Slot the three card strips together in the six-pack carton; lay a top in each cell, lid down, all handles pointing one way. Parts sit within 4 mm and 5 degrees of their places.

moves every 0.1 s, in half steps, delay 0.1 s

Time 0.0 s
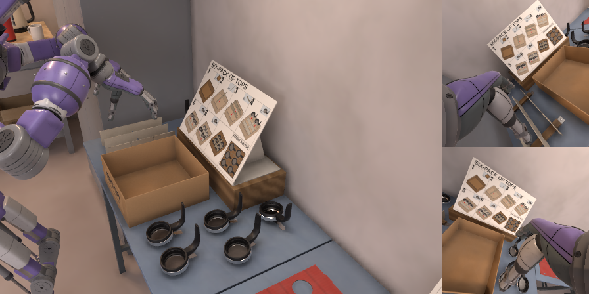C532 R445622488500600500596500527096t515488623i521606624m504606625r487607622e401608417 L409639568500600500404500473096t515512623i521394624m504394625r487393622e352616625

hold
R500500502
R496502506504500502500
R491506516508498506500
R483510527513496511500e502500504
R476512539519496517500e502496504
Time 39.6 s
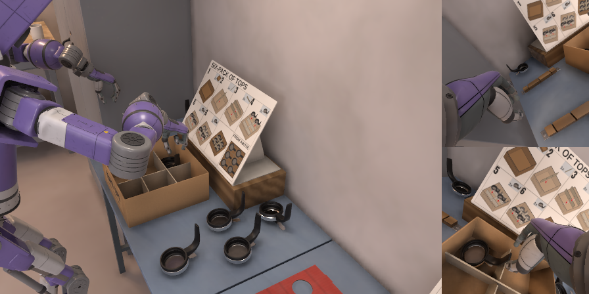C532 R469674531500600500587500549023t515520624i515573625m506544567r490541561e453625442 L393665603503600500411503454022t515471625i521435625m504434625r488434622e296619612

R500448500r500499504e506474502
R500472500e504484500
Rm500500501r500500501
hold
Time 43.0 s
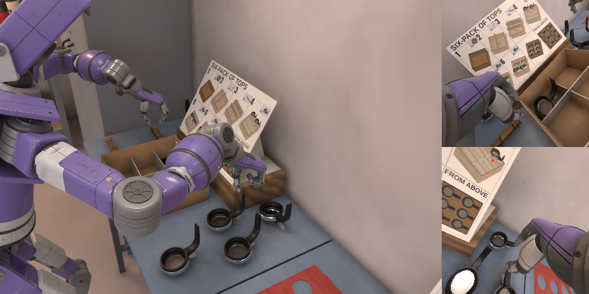C532 R531668467499600500592501538024t515520624i515574625m506543574r490540566e469623393 L447665556503600499402503479022t515471625i521435625m504434625r488434622e356619590

R608522501500484498500e527502573
R598528501500486498500e526506583
R568536501500492498500
R540530500500496496500
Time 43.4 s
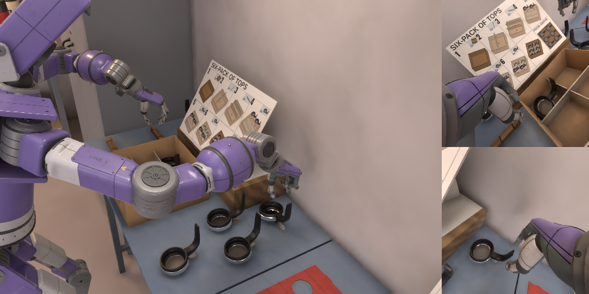C532 R554673466499600500587501549024t515520624i515574625m506543574r490540566e474624409 L447665556503600499402503479022t515471625i521435625m504434625r488434622e356619590

R518520499500498498500
hold
R500500500
hold
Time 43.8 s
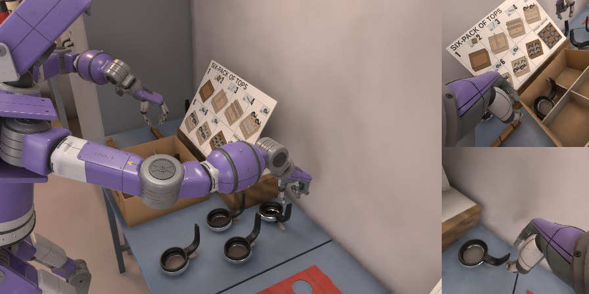C532 R560677466500600500586500551024t515520624i515574625m506543574r490540566e476625416 L447664556503600499402503479022t515471625i521435625m504434625r488434622e356619590

R500504500t500503500i500498500
R498520500t500505500i500495500
R494540500t500505500
R494546500t500504500i500495500
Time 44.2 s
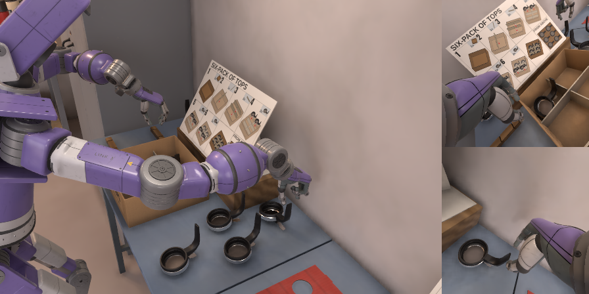C532 R559679466500600500586500551020t515522624i515572625m506543574r490540566e475626416 L447664556503600499402503479022t515471625i521435625m504434625r488434622e356619590

R498542500t500504500i500495500
R500524500t500504500i500495500
R500510500t500504500i500495500
Rt500504500i500495500
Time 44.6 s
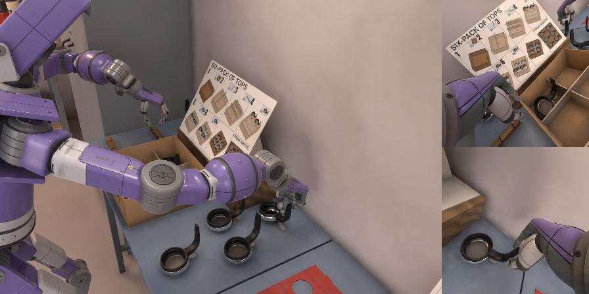C532 R559687466500600500586500551012t515527624i515566625m506543574r490540566e475630417 L447665556503600499402503479022t515471625i521435625m504434625r488434622e356619590

Rt500504500i500495500
Rt500501500i500498500
Rt500507498i501492498m500500499r500500499
Rt501514495i502486495m500500497r500500497
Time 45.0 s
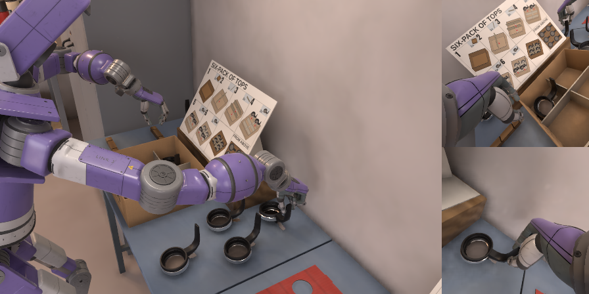C532 R559687466500600500586500551009t515529625i515563626m506543574r490540566e475630417 L447664556503600499402503479022t515471625i521435625m504434625r488434622e356619590

Rt502518494i503483493
R500494500m500500497r500500497
R500470500t501518494i503483494m500500497r500500497
R500436500m500500497
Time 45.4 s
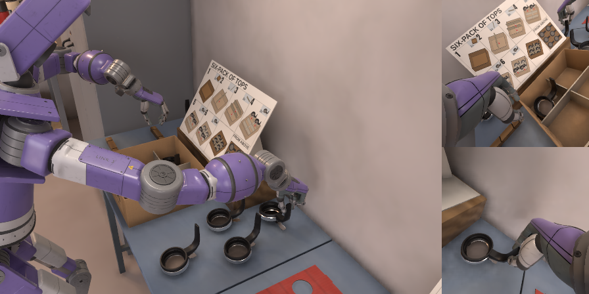C532 R559686466500600500586500551007t515531624i516561625m506543570r490540562e475629417 L447665556503600499402503479022t515471625i521435625m504434625r488434622e356619590

R498400500m500500497r500500497
R490376498e507446472
R472368493i503482494m500500497r500501497e500444456
R447376490e491452442
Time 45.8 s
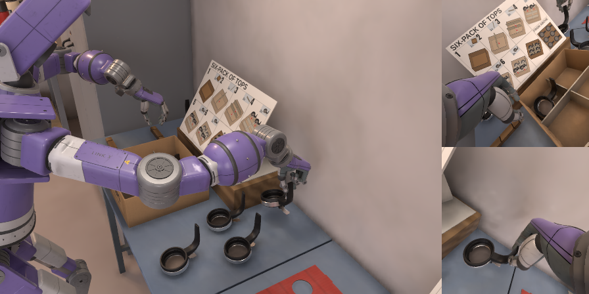C532 R557664466500600500586500550006t515531624i516562625m507544567r490540559e476622412 L447665556503600499402503479022t515471625i521435625m504434625r488434622e356619590

R411414486t503517495m500500497r500501498
R379456488
R364488508
R361498535m500501499r500502499
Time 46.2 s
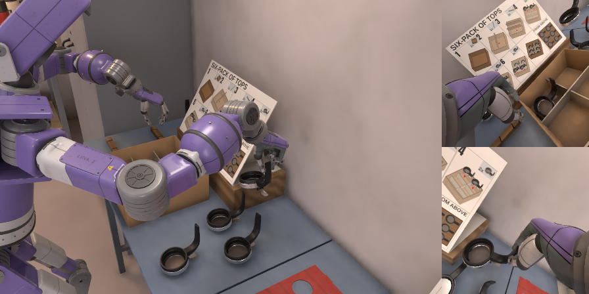C532 R537648464501600500586499550006t515531624i516561626m507544564r490542557e471615396 L447665556503600499402503479022t515471625i521435625m504434625r488434622e356619590

R373504560
R380502580e511502522
R386502591e524502549
R394502597500500502500e531508571
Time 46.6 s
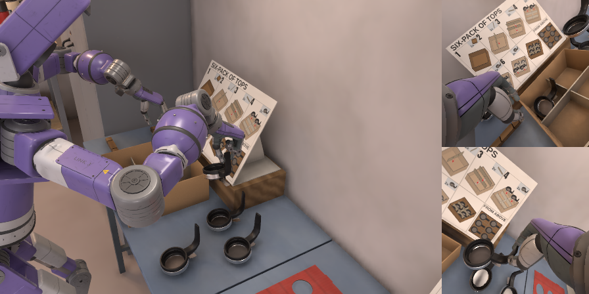C532 R510648478501600500586499550007t515531624i516561626m507545563r490543556e469615392 L447664556503600499402503479022t515471625i521435625m504434625r488434622e356619590

R401502599e532510589
R410500594e529508595
R429500573e520506581
R450500550e513504559
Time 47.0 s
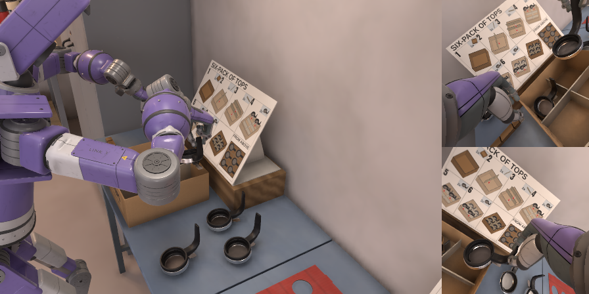C532 R489649498500600500586500550007t515531624i516561626m507545563r490543556e476617410 L447665556503600499402503479022t515471625i521435625m504434625r488434622e356618590

R477498523
R494500506
hold
hold
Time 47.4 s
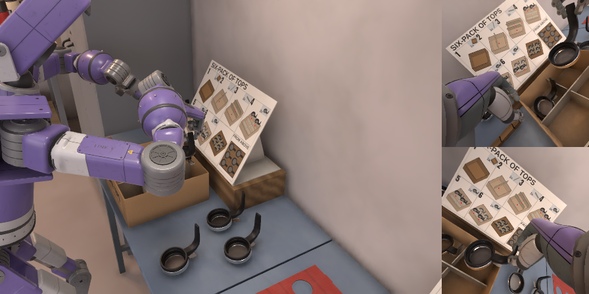C532 R484648503500600500586500550007t515531624i516561626m507545563r490543556e477618418 L447664556503600499402503479022t515471625i521435625m504434625r488434622e356619590

R498524502500502500500
R498552504500504500500
R498574502
R500582500502502500500
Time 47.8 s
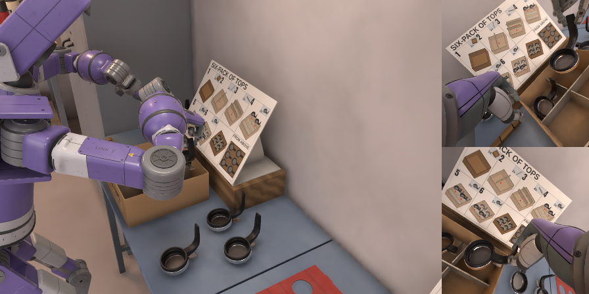C532 R484656503500600500587500549007t515531624i516561626m507545563r490543556e477620418 L447665556503600499402503479022t515471625i521435625m504434625r488434622e356619590

R500592500e490540490
R500588500e490534492
R502576496
R504560492500498500500
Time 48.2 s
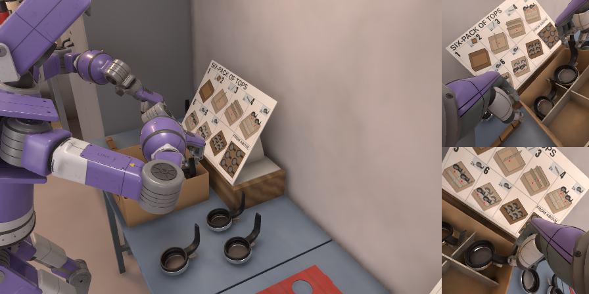C532 R484675503500600500588500548007t515531624i516561626m507545563r490543556e475629416 L447664556503600499402503479022t515471625i521435625m504434625r488434622e356619590

R506544492
R504532492
R504528492
R504524492
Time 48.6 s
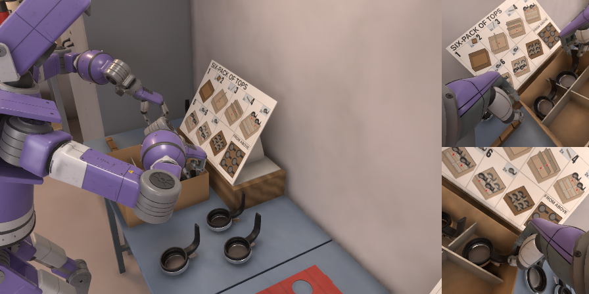C532 R485684501500600500587500549007t515531624i516561626m507545563r490543556e473633414 L447664556503600499402503479022t515471625i521435625m504434625r488434622e356619590

R504516494500498500500
hold
R500500500500500500500t503518494
hold
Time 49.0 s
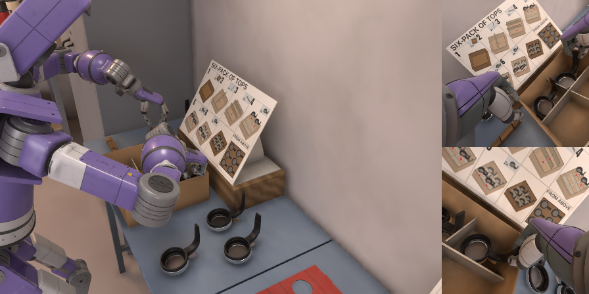C532 R486686500500600500587500550007t515531624i516561626m507545563r490543556e472635412 L447665556503600499402503479022t515471625i521435625m504434625r488434622e356619590

hold
hold
hold
R500500502
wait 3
R500484500500502500500
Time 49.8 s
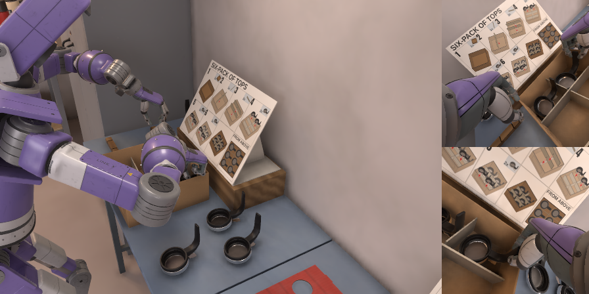C532 R486686501500600500587500550007t516531624i516561626m507545563r490543556e472635413 L447665556503600499402503479022t515471625i521435625m504434625r488434622e356619590

R502474500500504500500
R502492500
R502518500
R500520500
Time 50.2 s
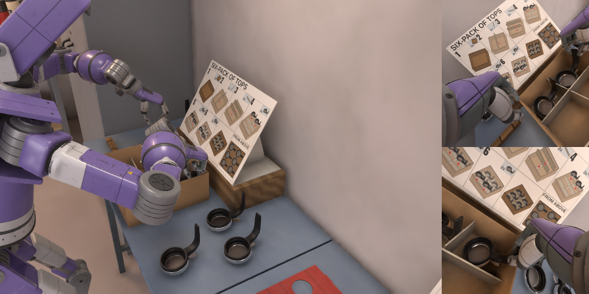C532 R486684501500600500588500548007t516531624i516561626m507545563r490543556e472634413 L447664556503600499402503479022t515471625i521435625m504434625r488434622e356619590

hold
hold
hold
Rt502509498i501491497 Lt500506500i500494500m500495500r500495500
Rt499500500i500499500 Lt500508500i500492500m500492500r500492500
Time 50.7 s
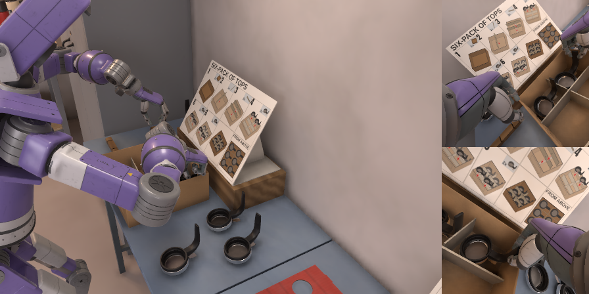C532 R486686501500600500588500548007t516531624i516561626m507545563r490543556e472635413 L447664556503600499402503479022t515471625i521435625m504434625r488434622e356619590

R500498500t500499500i500501500
Rt500499500i500502500
Rt500498500i500502500
R500496500t500498500i500502500 L504500496500502500500
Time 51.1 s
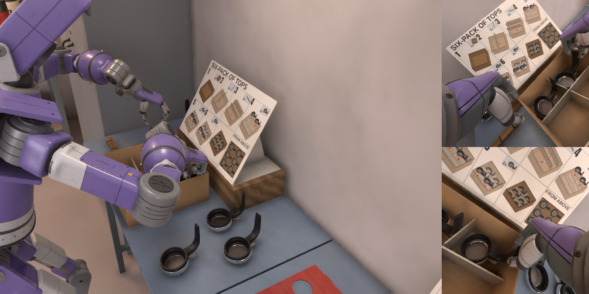C532 R486686501500600500588500548010t516529624i516564626m507545563r490543556e472635413 L447665556503600499402503479037t515479625i521427625m504427625r488426622e356619590

R500478500t500492500i500508500m500499504r500498504e506484502 L519502481504510502500
R498456500i499509500m500500506r500497506 L540504460508520502500
R497438488m500500506r500497507 L563506437512534501500
R496432468m500500506r500499506 L582508416516544501500
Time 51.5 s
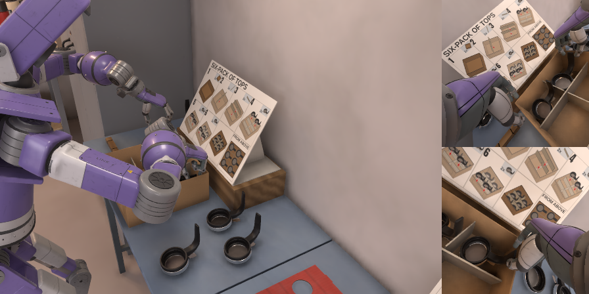C532 R486681501500600500588500548019t515523624i516571626m507544567r490541559e473632413 L451665552502600502401502486038t515479625i521427625m504427625r488426622e362620589

R493446430m500499505r500500504 L590506408516548499500e616504462
R491466396 L592506406516548497500e612498455
R488476382r500500501 L592508406518550495500e608500447
R486482379r500500501 L592510404518550495500e601500439
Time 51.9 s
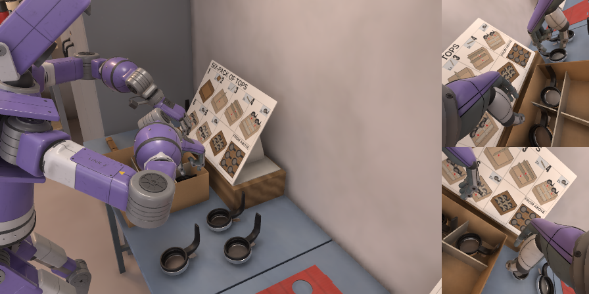C532 R485669487500600500588499548023t515521624i515574626m507543573r490540565e471625399 L470666534504599513402502521038t515479625i521427625m504427625r488426622e387621582

R489482386m499500501 L590506406516550491500e591496432
R489484396 L592506406516552489500e585496426
R490490422 L588510410516550489500e576498422
R496492448 L590510408513550487500e572500413
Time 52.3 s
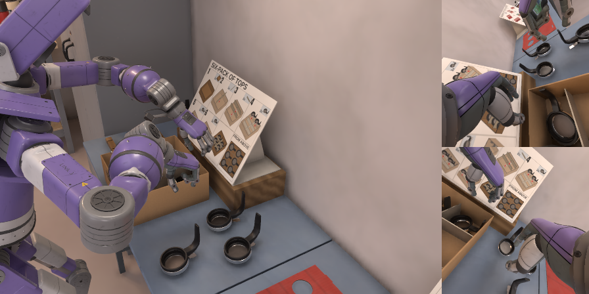C532 R482666462500600500588500548023t515521624i515574626m506543574r490540566e456615374 L490668513516596522417501556038t515479625i521427625m504426625r488426622e408621567

R499496474500502500500 L592508410511550485500e566500405
L590510412509548486500
L586512416509546486500
L577510426507542486500
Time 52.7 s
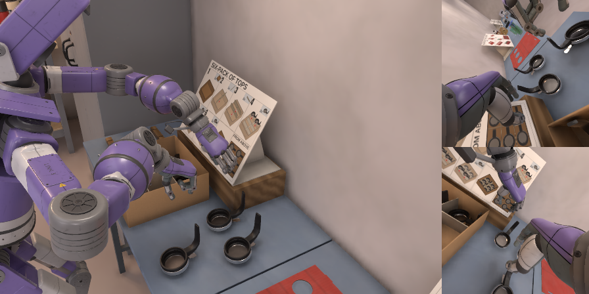C532 R481665455500600500588500547023t515521624i515574626m506543574r490540566e449611368 L510670493532592522444500583038t515479625i521427625m504426625r488426622e423621546

L559510443505534488500
L540510462502522490500
L521506483500512494500
L508504496
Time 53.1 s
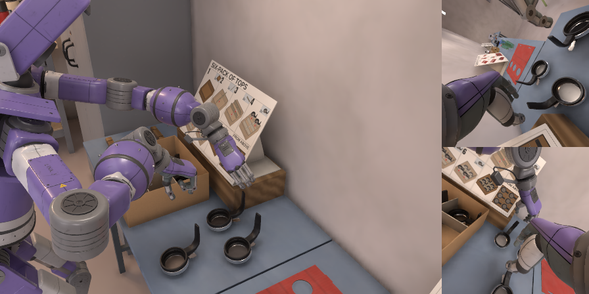C532 R481665455500600500588500547023t515521624i515574626m506543574r490540566e450611368 L524672480544588516467500594038t515479625i521427625m504426625r488426622e429623523

hold
L500500500
hold
hold
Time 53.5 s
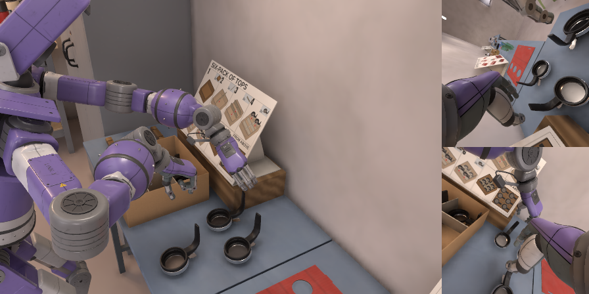C532 R481665455500600500588500547023t515521624i515574626m506543574r490540566e450611368 L525673479545588515468500595038t515479625i521427625m504426625r488426622e429623521

R500500498
R502500498
hold
R500500500
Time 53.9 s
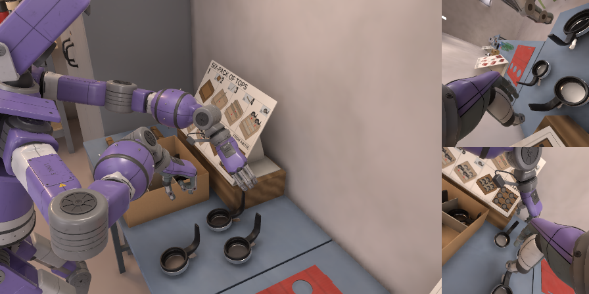C532 R481665455500600500588500547023t515521624i515574626m506543574r490540566e449611368 L525673479546588515468500595038t515479625i521427625m504426625r488426622e429623521

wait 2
Lt500501500i500498501m500501500
Lt499508501i498490502m501509496r500505498
Lt499519501i496481501m501522480r501520486
Lt500527499i495474498m502528461r502531467
Lt501524498i496478497m502519457r502527453
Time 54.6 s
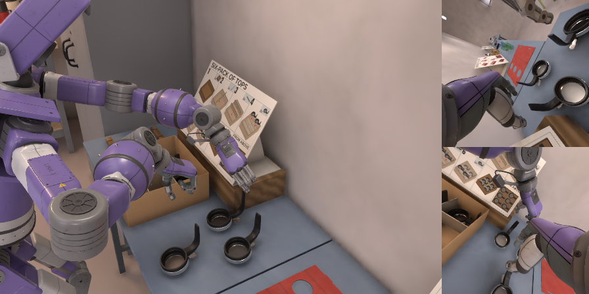C532 R481665455500600500588500547023t515521624i515574626m506543574r490540566e449611368 L525673479545588515468500595049t514492626i519412627m504444612r488441613e429623521

Lt501515497r502512461
Lt500508498m500501491
Lt500506498m500500496r500500492
Lt500502500r500500497
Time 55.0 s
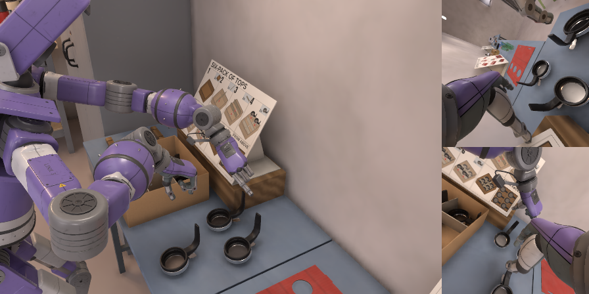C532 R481665455500600500588500547023t515521624i515574626m506543574r490540566e449611368 L525673479545588515468500595071t515511623i516394624m506457577r490460568e429623521

L500512500t500491501i500505501r500500499
L500534500t500488502i500510502
L500550500t499485501i499513501
L500554502t499489501i499514500
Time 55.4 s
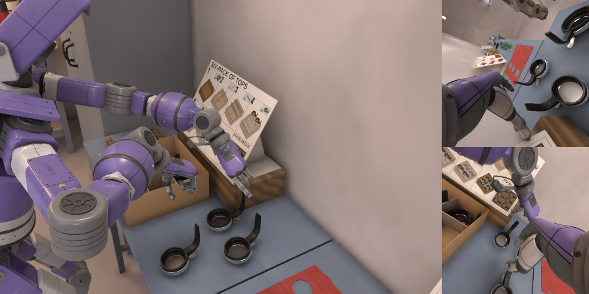C532 R481665455500600500588500547023t515521624i515574626m506543574r490540566e449611368 L525677479545588515468500595061t516505624i516402625m506457574r490460566e429625520

L500548500i500511500
L500538498i500512500
L500530502t502496498i500512500
L500526504t505489500i500512500
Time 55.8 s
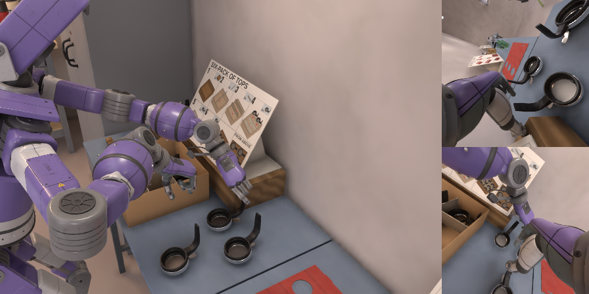C532 R481664455500600500588500547023t515521624i515574626m506543574r490540566e449611368 L525685478546587516468500595049t508501624i515418625m506457574r490460566e428628514

Lt508486501i500512500
L502520506496500500500t509486501i500512500
Lt509486501i501512500
Lt510486502i501511500
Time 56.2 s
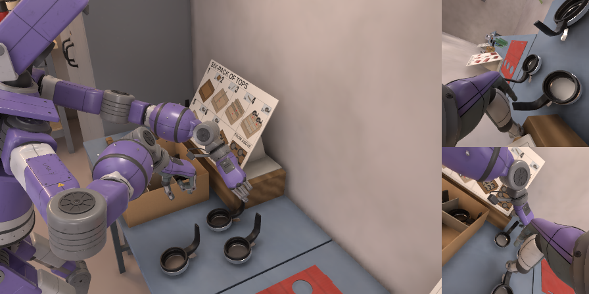C532 R481665455500600500588500547023t515521624i515574626m506543574r490540566e449611368 L525685479546587518467497594038t505498623i515433626m506457574r490460566e428628512

Lt510486502i500506500
Lt510486502i500504500
Lt511487501
hold
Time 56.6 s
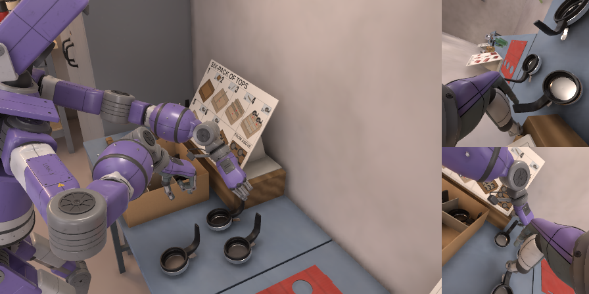C532 R481665455500600500588500547023t515521624i515574626m506543574r490540566e449611368 L525685479546587518467497594032t504496623i516442626m506457574r490460566e428628512

Lt511487501
Lt510485502
hold
Lt510485501
Lt511487501
